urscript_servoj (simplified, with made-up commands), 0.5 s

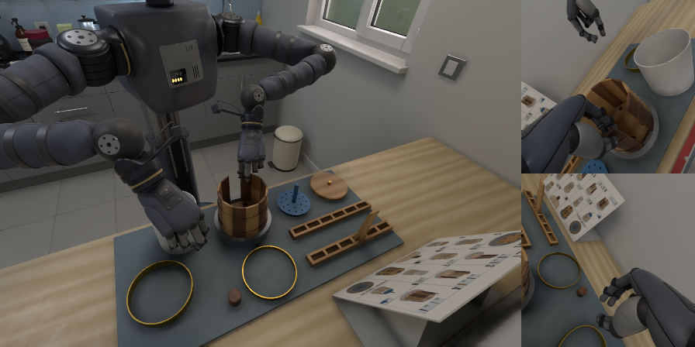R joints 71 69 -73 119 59 -65 45, 519 -273 1101, 0 0 -100, 99 17 0, 18, tips 15 31 125, 24 63 126, 6 64 125, -10 40 66, -21 40 59. L joints 82 31 -100 126 41 -60 61, 411 -20 1038, 3 -2 -100, -68 73 -4, 4, tips 15 -37 125, 24 -55 126, 6 -57 125, -10 -43 56, -22 -42 51. Torso joints 822. Base. Camera 802 -388 1530, -50 55 -67, 72 70 5
right: servoj([1.2395, 1.2018, -1.2699, 2.0795, 1.0293, -1.1354, 0.7781])
right: rq_move(208)
right: set_thumb([0.015, 0.031, 0.125])
right: set_index([0.024, 0.063, 0.126])
right: set_middle([0.006, 0.064, 0.125])
right: set_ring([-0.010, 0.040, 0.066])
right: set_little([-0.021, 0.040, 0.059])
left: servoj([1.4225, 0.5401, -1.7536, 2.1921, 0.7197, -1.0399, 1.0571])
left: rq_move(244)
left: set_thumb([0.015, -0.037, 0.125])
left: set_index([0.024, -0.055, 0.126])
left: set_middle([0.006, -0.057, 0.125])
left: set_ring([-0.010, -0.043, 0.056])
left: set_little([-0.022, -0.042, 0.051])
set_torso([0.822])
set_base([0.000, 0.000, 0.0000])

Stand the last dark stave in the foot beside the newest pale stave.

right: set_thumb([0.015, 0.030, 0.125])
right: set_little([-0.022, 0.040, 0.059])
left: servoj([1.4215, 0.5402, -1.7543, 2.1917, 0.7186, -1.0395, 1.0573])
left: rq_move(207)
left: set_thumb([0.015, -0.030, 0.125])
left: set_index([0.024, -0.064, 0.126])
left: set_middle([0.006, -0.063, 0.125])
left: set_ring([-0.010, -0.042, 0.060])
left: set_little([-0.022, -0.040, 0.054])
set_base([0.000, 0.000, -0.0002])
